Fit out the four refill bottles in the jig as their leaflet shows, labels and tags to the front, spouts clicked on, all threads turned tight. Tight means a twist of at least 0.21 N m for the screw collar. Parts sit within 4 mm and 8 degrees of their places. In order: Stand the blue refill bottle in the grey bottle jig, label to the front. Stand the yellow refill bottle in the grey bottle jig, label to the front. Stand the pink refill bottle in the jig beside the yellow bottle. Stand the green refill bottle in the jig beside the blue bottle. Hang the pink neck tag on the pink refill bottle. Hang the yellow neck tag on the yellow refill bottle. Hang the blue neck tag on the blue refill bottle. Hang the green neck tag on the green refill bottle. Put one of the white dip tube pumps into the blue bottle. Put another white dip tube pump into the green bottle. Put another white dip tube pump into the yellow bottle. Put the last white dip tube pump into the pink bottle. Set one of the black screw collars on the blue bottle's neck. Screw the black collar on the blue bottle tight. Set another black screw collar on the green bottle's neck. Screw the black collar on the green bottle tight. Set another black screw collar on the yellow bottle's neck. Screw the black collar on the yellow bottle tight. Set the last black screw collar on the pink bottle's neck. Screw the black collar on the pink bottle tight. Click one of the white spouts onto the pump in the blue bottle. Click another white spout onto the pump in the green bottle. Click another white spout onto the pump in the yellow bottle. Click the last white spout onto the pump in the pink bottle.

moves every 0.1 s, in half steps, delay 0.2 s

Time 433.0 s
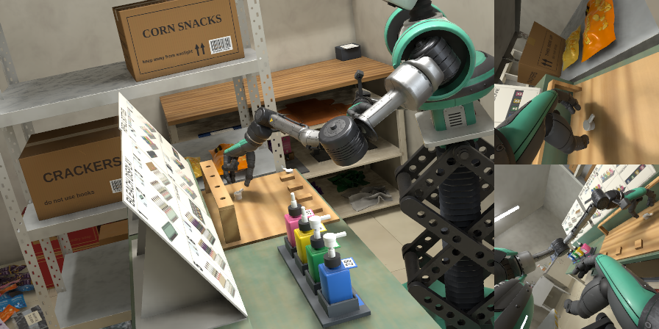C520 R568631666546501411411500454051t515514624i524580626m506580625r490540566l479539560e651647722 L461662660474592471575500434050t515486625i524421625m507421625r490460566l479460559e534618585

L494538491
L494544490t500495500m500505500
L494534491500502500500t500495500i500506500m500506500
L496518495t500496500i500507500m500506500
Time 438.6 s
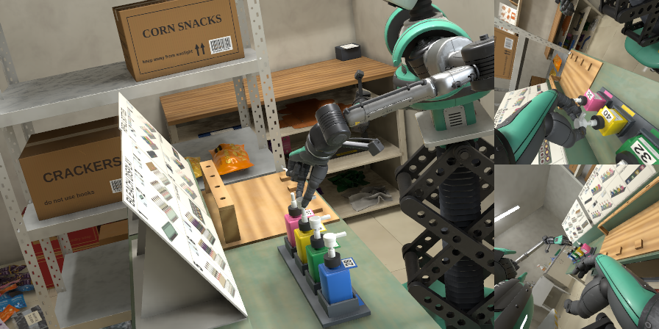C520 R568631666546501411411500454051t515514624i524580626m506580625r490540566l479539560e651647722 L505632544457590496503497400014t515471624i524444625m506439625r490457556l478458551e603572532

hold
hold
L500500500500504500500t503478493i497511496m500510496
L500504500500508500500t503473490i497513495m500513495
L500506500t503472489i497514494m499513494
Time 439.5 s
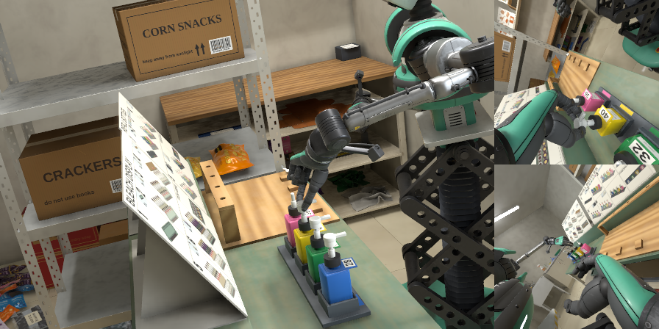C520 R568631666546501411411500454051t515514624i524580626m506580625r490540566l479539560e651647722 L505634544456590497499497400013t515470624i524445625m505439625r490457556l478458551e603572532

L499524498
L499528498i497512496
L497528499
hold
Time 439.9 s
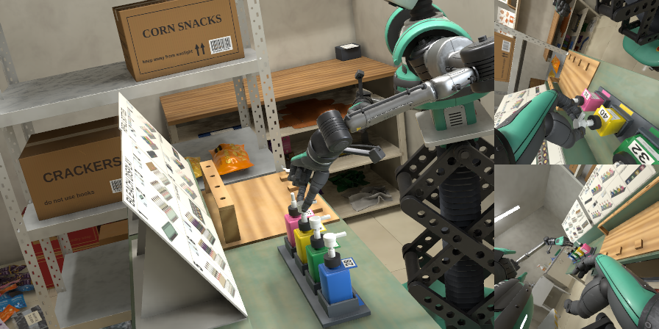C520 R569631666546501411411500454051t515514624i524580626m506580625r490540566l479539560e651647722 L505635544455589497500496400013t514470624i523446625m506439625r490457556l478458551e603572532

hold
L497516497
L497506497
L497498497
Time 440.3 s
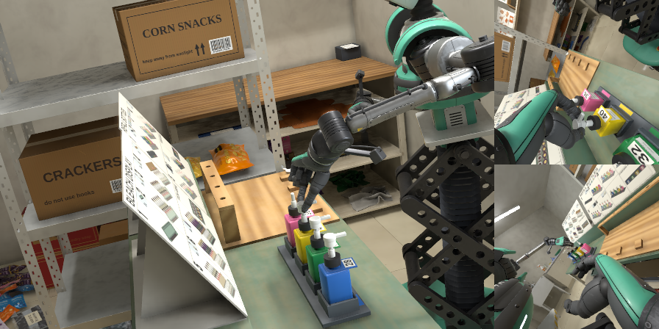C520 R569631666546501411411500454051t515514624i524580626m506580625r490540566l479539560e651647722 L505635544455589497500496400013t513471624i522447625m506440625r490457556l478458551e603573532

L497490499
L497488499t504473490i498513494
L500488500
hold
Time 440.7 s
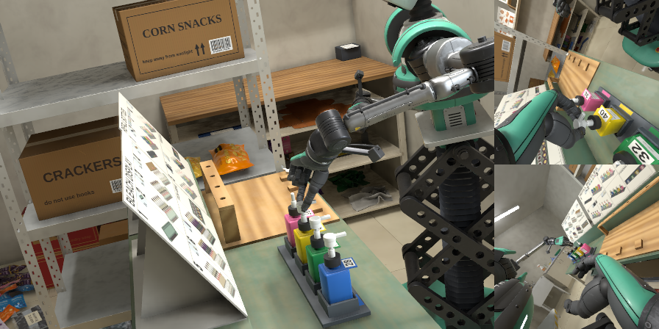C520 R568631666546501411411500454051t515514624i524580626m506580625r490540566l479539560e651648722 L505634544456590497499496400013t514470624i523445626m506439625r490457556l478458551e603572532

hold
L500498500
hold
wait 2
L500504500
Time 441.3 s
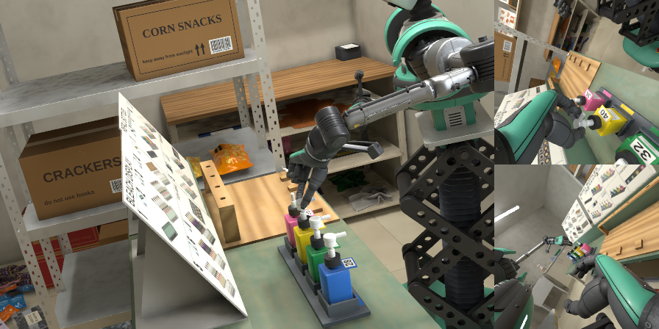C520 R568631666546501411411500454051t515514624i524580626m506580625r490540566l479539560e651647722 L505633543456590497499497400013t514470624i524446625m506439625r490457556l478458551e603572532

L500506500
L500508500
L500506500
hold
hold
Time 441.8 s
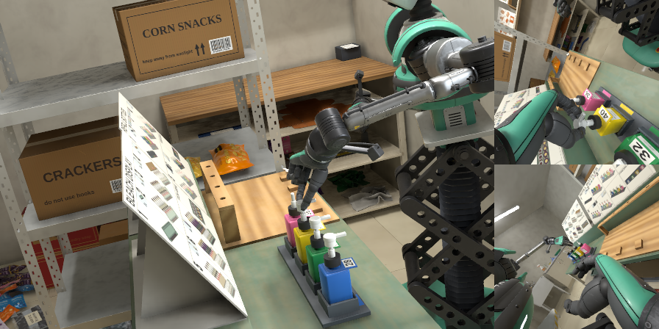C520 R568631666546501411411500454051t515514624i524580626m506580625r490540566l479539560e651647722 L505634543456590497499497400013t514470624i524446625m506439625r490457556l478458551e602572532

hold
L501502502t501486496i499506497m500507497
Lt501500500i500501500m500501500
Lt500501500i500499500m500499500
Lt500501500i499498500m500498500
Lt500501500i499498500m500498500
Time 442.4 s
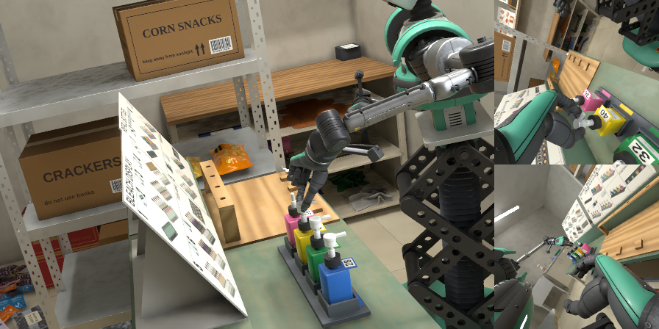C520 R568631666546501411411500454051t515514624i524580626m506580625r490540566l479539560e651647722 L505634544456590497499497400014t514471624i524445625m506439625r490457556l478458551e602573532

Lt500502500i500497500m500497500
L500492500t501508500i501486500m500492500r500502503l500501503
L500480500502502499500t501512500i500481500m500487500r500503504
L499460503501506497500t501513500i500481500m500487500r500503504l501502506
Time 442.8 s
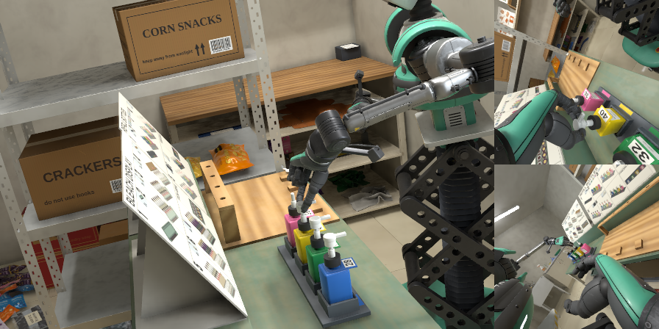C520 R568631666546501411411500454051t515514624i524580626m506580625r490540566l479539560e651647722 L505634544456590497499497400019t514474624i523443625m506436626r490457556l478458551e602573532

L499444509500510496500t500507500r500501505
L498436529500516494500t500502500r500500504l500500503
L497440553499520492500r500499503l500500502
L495458586498524490500r500500502l500500502
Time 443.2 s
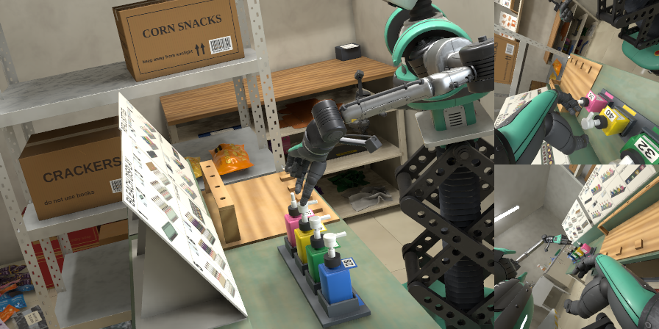C520 R568631666546501411411500454051t515514624i524580626m506580625r490540566l479539560e651647722 L505626545458591500494497400050t515487624i524421626m506421626r490460562l479461557e601572532

L496476609498526490500r500500502
L495490624500526489500r500500502
L495496629500526489500
L497500633498526490500
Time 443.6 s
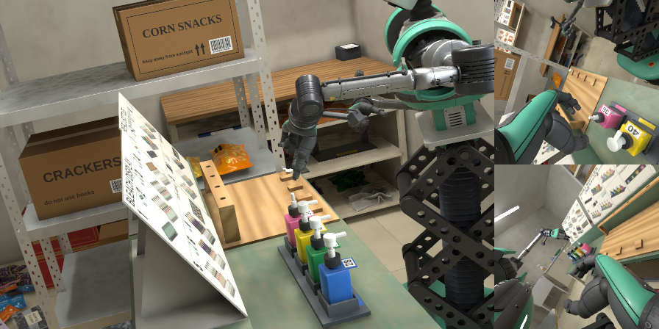C520 R568631666546501411411500454051t515514624i524580626m506580625r490540566l479539560e651647722 L504618563465593505477497403050t515486624i524421625m506421626r490460565l478461559e593575531

L497498633498526490500
L497498633498526490500
L497500633496526491500
L496510631497526493500
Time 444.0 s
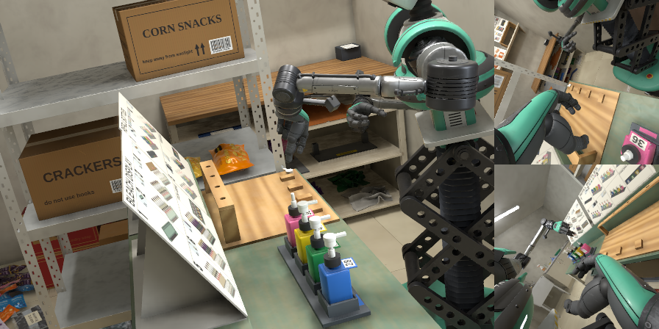C520 R568631666546501411411500454051t515514624i524580626m506580625r490540566l479539560e651647722 L504618586472596509462497408050t515486624i524421625m506421626r490460566l478460559e581581533

L495520629497526493500
L495536624496526491500e401542565
L498548621494526491500
L497560617495526493500
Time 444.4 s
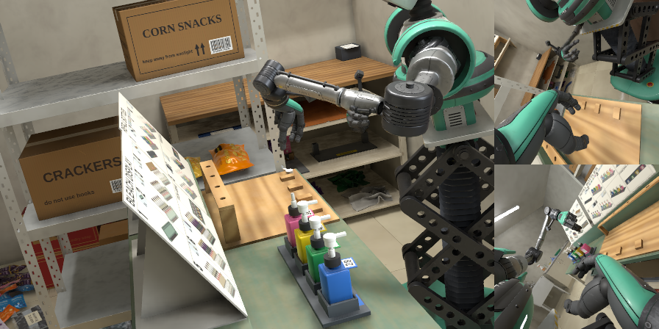C520 R568631666546501411411500454051t515514624i524580626m506580625r490540566l479539560e651647722 L503620612480597510446498416050t515486624i524421625m506421626r490460566l478460559e560591541

L496566615495526493500
L496568615495526493500
L498568615495526493500e437530602
L498568615493526494500e445524610
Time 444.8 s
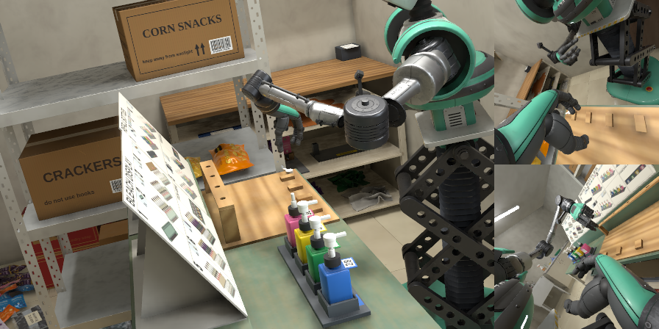C520 R568631666546501411411500454051t515514624i524580626m506580625r490540566l479539560e651647722 L502632636488599509431498428050t515486624i524421625m506421626r490460566l478460559e543600557

L496568615493526494500e453522620
L496570615494526496500e463522631
L495568614494524496500e475516637
L497562602494522496500e488508632
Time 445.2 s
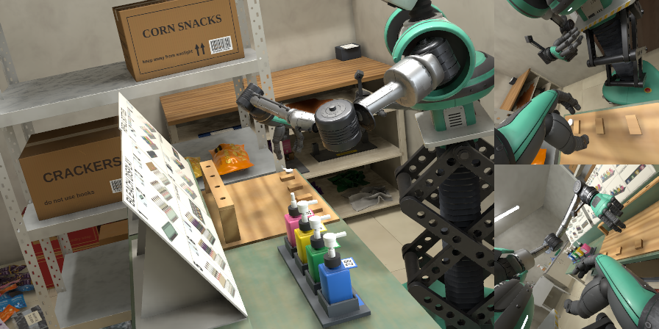C520 R568631666546501411411500454051t515514624i524580626m506580625r490540566l479539560e651648722 L501645660495600505419499442050t515486624i524421625m506421626r490460566l478460559e531605580

L499552589495520498500
L497538563496514500500
L496526540498510501500
L497514519
